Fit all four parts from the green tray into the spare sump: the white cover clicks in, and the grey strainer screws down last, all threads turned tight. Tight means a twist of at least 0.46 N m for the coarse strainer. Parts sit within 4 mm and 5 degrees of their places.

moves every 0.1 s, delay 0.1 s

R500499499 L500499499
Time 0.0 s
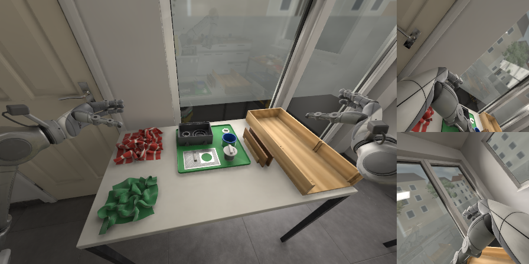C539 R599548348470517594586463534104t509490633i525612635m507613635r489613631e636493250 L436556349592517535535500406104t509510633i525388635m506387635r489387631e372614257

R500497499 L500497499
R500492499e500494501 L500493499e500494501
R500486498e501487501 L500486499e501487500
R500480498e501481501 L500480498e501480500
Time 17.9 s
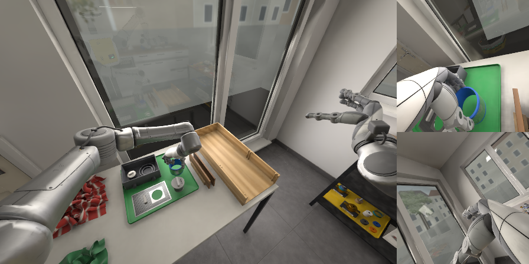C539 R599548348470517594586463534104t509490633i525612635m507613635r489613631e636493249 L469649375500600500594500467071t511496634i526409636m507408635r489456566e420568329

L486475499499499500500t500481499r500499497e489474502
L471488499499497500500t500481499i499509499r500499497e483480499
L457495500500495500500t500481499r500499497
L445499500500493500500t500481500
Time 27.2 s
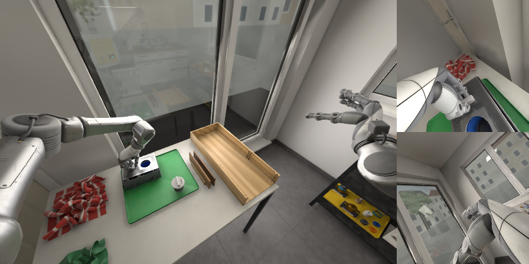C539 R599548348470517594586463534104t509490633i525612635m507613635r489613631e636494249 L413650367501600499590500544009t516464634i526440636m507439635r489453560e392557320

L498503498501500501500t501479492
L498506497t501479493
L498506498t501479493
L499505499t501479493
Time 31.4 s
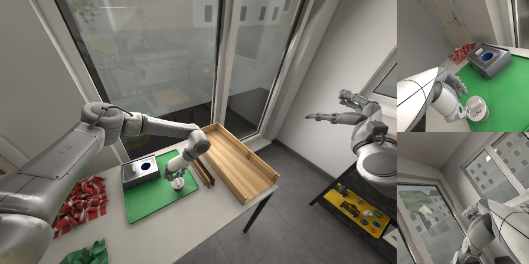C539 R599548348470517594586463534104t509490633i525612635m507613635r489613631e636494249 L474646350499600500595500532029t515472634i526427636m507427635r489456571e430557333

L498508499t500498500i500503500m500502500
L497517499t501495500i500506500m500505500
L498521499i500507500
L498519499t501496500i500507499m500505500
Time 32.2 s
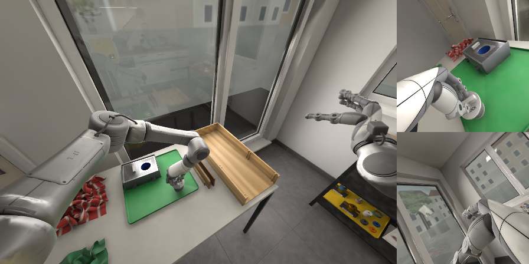C539 R599548348470517594586463534104t509490633i525612635m507613635r489613631e636494249 L474657350500600500595500532012t516465634i526438635m507435635r489456571e432564332

Lm500505500
Lt501491497i499506498m500503498r500500499
Lt502480494i498512497m500506496r500500497
Lt503472490i497515495m499509494
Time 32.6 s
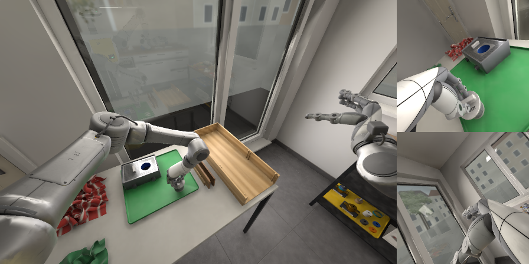C539 R599548348470517594586463534104t509490633i525612635m507613635r489613631e636494249 L474658350500600500595500532009t516464634i526439635m507439635r489456571e432564332

L498497499500498500500t503475490m499510494r500500497
L494488501500492500500t502475491i497514495m499511495r500500497
L489477504500485499500t502476491r500500497
L483463508500477499500t502476490r500500497
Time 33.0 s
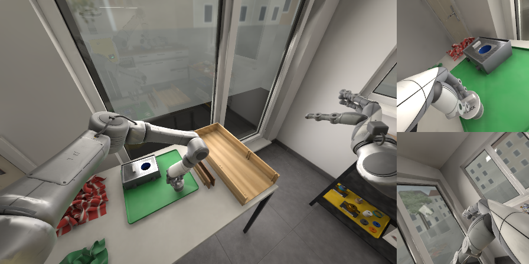C539 R599549348470517594586463534104t509490633i525612635m507613635r489613631e636494249 L473655351500600500592500539007t516463634i526439636m506438635r489456567e429562332

L477455510500470500500t502476490r500500497
L473454512500464500500t502476490r500499497e474473498
L471460514500459500500t502476491r500499497e473477496
L470471515500457500500t502476491i496514494
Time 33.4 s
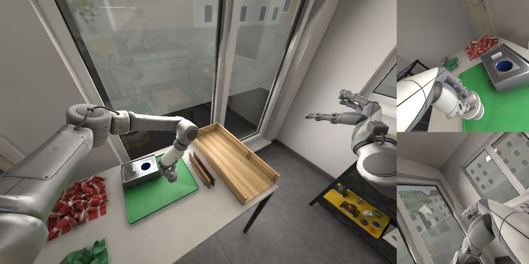C539 R599548348470517594586463534104t509490633i525612635m507613635r489613631e636494249 L463637355500600501565500576007t516462634i526440636m506438635r489456563e417552331

L469483514499457499500t502476491r500499498
L468493514499457499500t502476491
L468498514500457500500t502476491r500499499
L469500514500457500500t502476491m500510495r500499499
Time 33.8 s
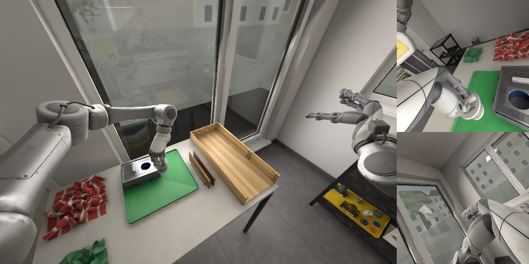C539 R599548348470517594586463534104t509490633i525612635m507613635r489613631e636494249 L453631361500600500516500599007t516463634i525439636m506439635r489455561e407553328

L469501513501457500500t502476491
L469504513501457500500t502476491
L469507514501457500500t502476490
L470512514500458499500t502476490
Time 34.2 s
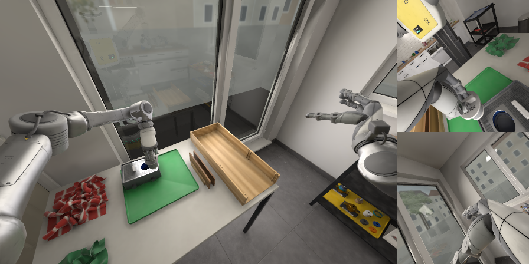C539 R599548348470517594586463534104t509490633i525612635m507613635r489613631e636494249 L439632368499600500448500586007t516463634i525440636m507439635r489454560e392559319

L472514513501460499500t502476491
L477513510501467500500t502476491
L483509507501476500500t501476491
L492505503501488500500t501476491
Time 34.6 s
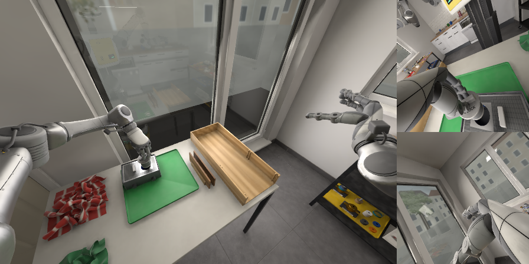C539 R599548348470517594586463534104t509490633i525612635m507613635r489613631e637494249 L428637373500600499412500548007t516463634i525440636m507439635r489454560e383563312

L498502500501496500500t501476491
Lt501476491
Lt501476491
Lt501476491
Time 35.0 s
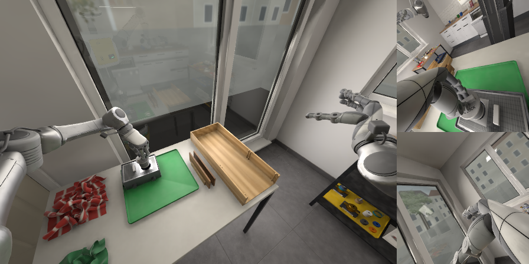C539 R599548348470517594586463534104t509490633i525612635m507613635r489613631e636494249 L426639374500600500409500541007t516463634i525440636m507439635r489454560e382563311

Lt501476491
Lt501476491
L500499498t501476491
Lt501476491
Lt501476491
Lt501476491m499509496
Lt501476491
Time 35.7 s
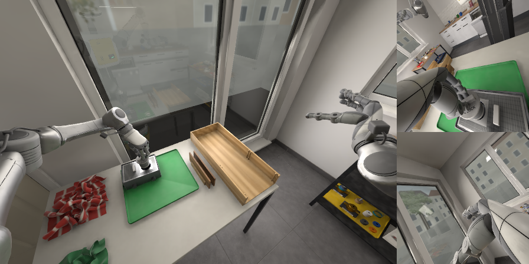C539 R599548348470517594586463534104t509490633i525612635m507613635r489613631e636494249 L427639374500600500409500542007t516463634i525440636m507439635r489454560e382563311

L501501499500500499500t501476491
L501504500498500498500t501476491
L501506501t501476491i498515494
L501506500t501476491
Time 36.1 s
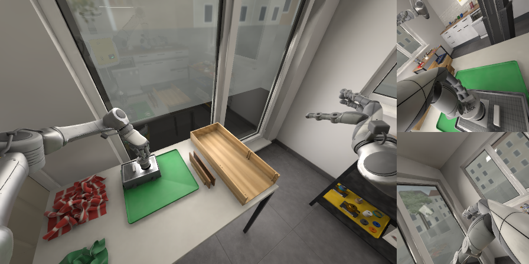C539 R599548348470517594586463534104t509490633i525612635m507613635r489613631e636494249 L427640374502600498409502542007t516463634i525440636m507439635r489454560e382564311

L501506499t501476491
L499505499500500500500t501476491i497514494m499510495
L499504499t501476491
Lt501476491
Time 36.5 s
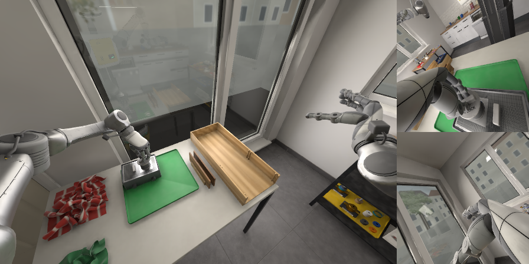C539 R599548348470517594586463534104t509490633i525612635m507613635r489613631e636494249 L427643374502600498409503542007t516463634i527440636m507438635r489454560e384567312

Lt501476491i496513495
Lt501476491
Lt501476491
L500502498t501476491i497514494
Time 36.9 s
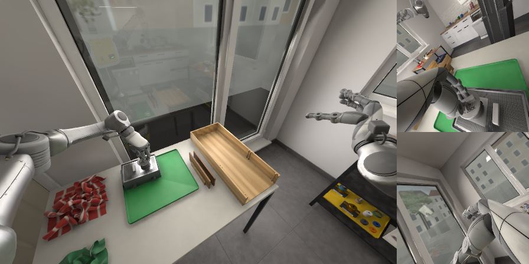C539 R599548348470517594586463534104t509490633i525612635m507613635r489613631e636494249 L427643374502600498409503542007t516463634i526440636m507439635r489454560e384567312

L500509498t501476491
L500515499t501476491
L500516499t501476491
L500515499t501476491
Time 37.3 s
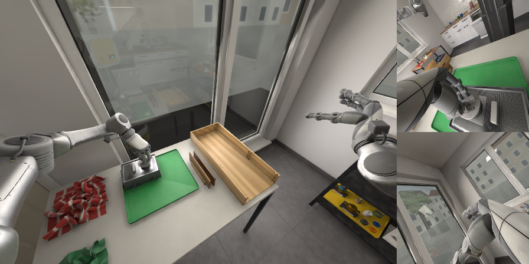C539 R599548348470517594586463534104t509490633i525612635m507613635r489613631e636494249 L427648374502600498409503542007t516463634i527441636m507438635r489454560e385569312

L500512499t501476491
L500509499t501476491
L500508498t501476491
L500506498t501476491
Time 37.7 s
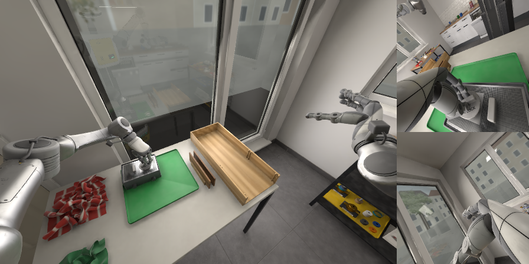C539 R599548348470517594586463534104t509490633i525612635m507613635r489613631e636494249 L427653374502600498409503542007t516463634i527441636m507438635r489454560e387573313

Lt501476491
Lt501476491
Lt502476491
Lt502476491m499509496
L499502498500507500500t502472488i495515493m499511494
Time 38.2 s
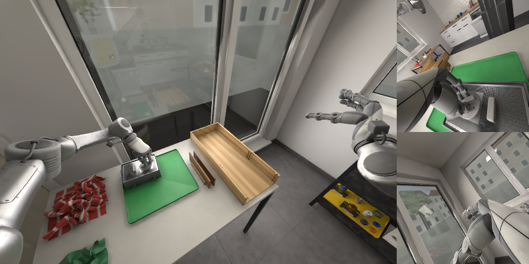C539 R599548348470517594586463534104t509490633i525612635m507613635r489613631e636494249 L427653374502600498409502542007t516463634i527441635m507439635r489454560e388574313

L499502498500520500500t503471488m499512494
L500502498500535500500t503471488i495516493
L500502498500549501500t503471488i496518492
L500502498500556501500t502472488
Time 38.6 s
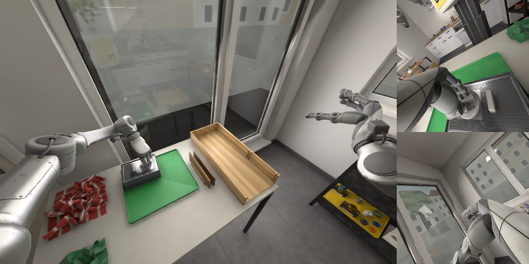C539 R599548348470517594586463534104t509490633i525612635m507613635r489613631e636494249 L427654374501600498436502577007t516463634i525440636m507439635r489454560e400574321

L499502498500559501500t502472488
L499502499500559501500t502472488
L498502499500559502500t502472488
L498502499500559502500t502472488
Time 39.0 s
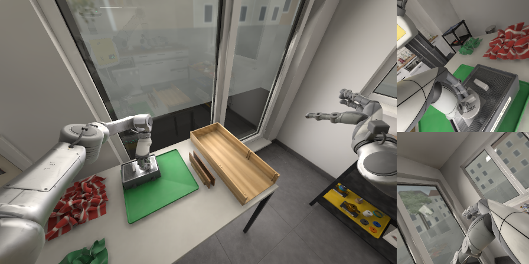C539 R599548348470517594587463534104t509490633i525612635m507613635r489613631e636494249 L426654374499600498504502600007t516462634i527440636m508439635r489454560e412571327

L498502500499559501500t503472488
L498502500499559501500t503472488
L498502501500559501500t503472488
L498502501500559500500t503472488
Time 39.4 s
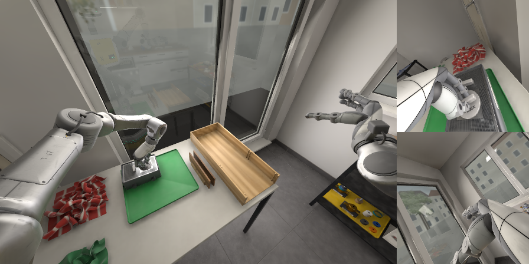C539 R599548348470517594586463534104t509490633i525612635m507613635r489613631e636494250 L426654374497600500583503555007t516462634i527440636m507439635r489454560e412556330

L498502501500559500500t503472488
L499502501500551500500t503472488
L499502501500535500500t503472488e494483498
L499502501500524500500t503472488
